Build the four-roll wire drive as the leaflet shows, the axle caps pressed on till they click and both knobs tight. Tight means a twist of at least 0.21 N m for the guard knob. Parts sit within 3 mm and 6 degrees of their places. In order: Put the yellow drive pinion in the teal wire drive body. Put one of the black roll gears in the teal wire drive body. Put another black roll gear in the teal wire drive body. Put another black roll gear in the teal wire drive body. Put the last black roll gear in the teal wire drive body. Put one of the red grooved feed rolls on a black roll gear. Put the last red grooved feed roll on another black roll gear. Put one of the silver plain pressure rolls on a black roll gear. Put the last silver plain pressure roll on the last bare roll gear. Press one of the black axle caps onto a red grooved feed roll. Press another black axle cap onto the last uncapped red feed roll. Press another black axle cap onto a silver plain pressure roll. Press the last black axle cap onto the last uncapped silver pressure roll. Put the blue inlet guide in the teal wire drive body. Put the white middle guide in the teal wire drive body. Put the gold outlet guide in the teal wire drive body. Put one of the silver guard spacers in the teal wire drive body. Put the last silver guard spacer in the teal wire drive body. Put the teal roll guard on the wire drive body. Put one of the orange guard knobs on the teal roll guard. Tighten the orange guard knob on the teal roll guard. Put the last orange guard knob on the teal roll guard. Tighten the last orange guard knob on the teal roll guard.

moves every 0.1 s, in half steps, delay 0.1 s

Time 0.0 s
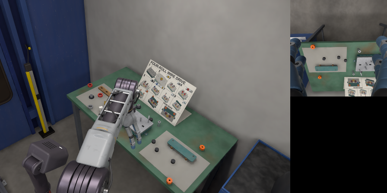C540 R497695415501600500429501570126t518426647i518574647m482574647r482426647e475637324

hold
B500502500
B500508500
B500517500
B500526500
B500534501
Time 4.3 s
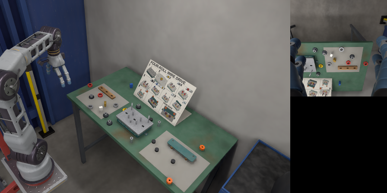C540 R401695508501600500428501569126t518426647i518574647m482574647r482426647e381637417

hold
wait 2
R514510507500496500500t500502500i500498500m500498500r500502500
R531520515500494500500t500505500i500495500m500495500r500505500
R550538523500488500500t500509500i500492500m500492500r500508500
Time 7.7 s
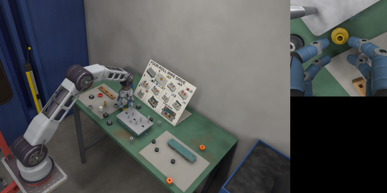C540 R492776549500600500405500470031t518476646i518523647m482523647r482477647e435676484

hold
R497508501t500501500i500498500m500498500r500502500
R496516502i500497499m500497499r500503499
R497522501t500506498i500490497m500490497r500510497
R498522499t500502500i500498500m500498500r500502500
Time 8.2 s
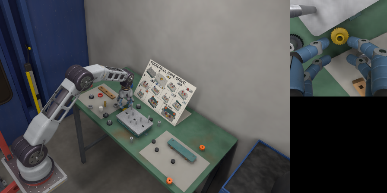C540 R491778550500600500405500470029t518477646i518522647m482522647r482478647e435676485

R498520499t500503499i500495499m500495499r500505499
R500514500t500508498i500489497m500489497r500511497
R500508500t500500501i500502501m500502501r500498501
hold
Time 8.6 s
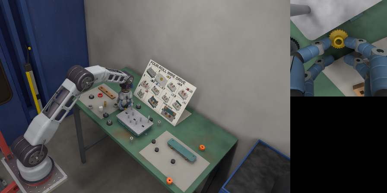C540 R491782550500600500405500470017t518482645i518515645m482515645r482485645e436677486

Rt500496502i500508502
Ri500504501
Rt500499500i500503501m500502500r500498500
Rt500503500i500498500m500498500r500502500
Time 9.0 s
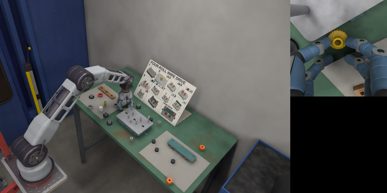C540 R491782549500600500405500470024t518480647i518520647m482519647r482481647e436677486

Rt500506500i500495500m500495500r500505500
Ri500494500
Rt500506500i500495500m500495500r500505500
Rt500501499i500499499m500495500r500505500
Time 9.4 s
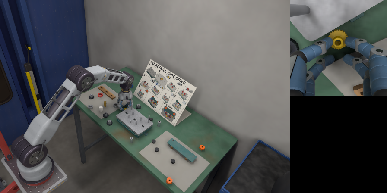C540 R491782549500600500405500470020t518483648i518518648m482515647r482485647e436677486

Rm500495500r500505500
Rt500506498i500491497m500495498r500505498
Rt500512496i500483494m500489495r500511495
Rt500518493i500475490m500483491r500517491
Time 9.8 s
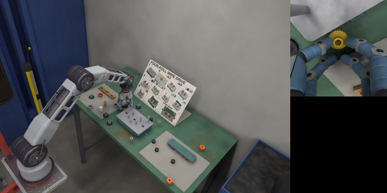C540 R491782549500600500405500470020t518483647i518519647m482510646r482490646e436677486

Rt500518492i500474489m500485492r500515492
hold
hold
R500480500
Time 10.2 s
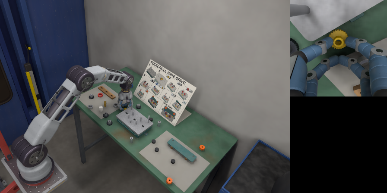C540 R491782549500600500405500470019t519484647i518519648m482506643r482494643e436677486

R500454500
R502422497500506500500
R505404489500514500500
R513390470500524500500
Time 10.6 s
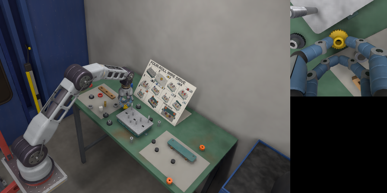C540 R491771549500600500404500473019t519484647i518519648m482506643r482494643e434674484

R522392452499536502500
R531420427499554502500
R537454412499570502500
R541486400499580502500
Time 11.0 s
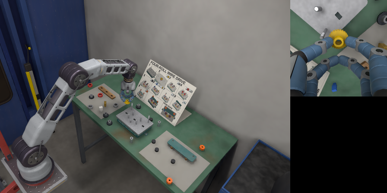C540 R496752537500600500400500503019t519484647i518519648m482506643r482494643e432666474

R543508402500580500500
R541528405500574500500
R537536412500562500500
R526540435499542502500
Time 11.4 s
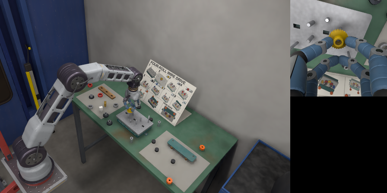C540 R504755517500600501416499555019t519484647i518519648m482506643r482494643e433660464

R515534462500522500500
R507530486498510499500
R502520494
R500512500
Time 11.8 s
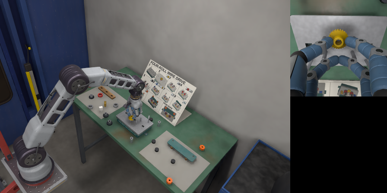C540 R507761510500600501426499567019t519484647i518519648m482506643r482494643e436660460

hold
hold
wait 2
R497504501
R496508499
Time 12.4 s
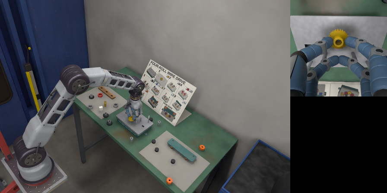C540 R507762510500600500426500567019t519484647i518519648m482506643r482494643e436661461

R494510501
R494510501
R497512501
R498512499
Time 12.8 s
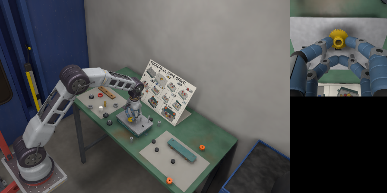C540 R506764510500600500426500567019t519484647i518519648m482506643r482494643e436661461

R500512500
R500512500
R500512500
R500512500
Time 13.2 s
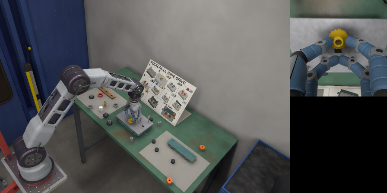C540 R506767510500600500426500567019t519484647i518519648m482506643r482494643e437661461

R500512500
R500512500
R500512500
R500512500
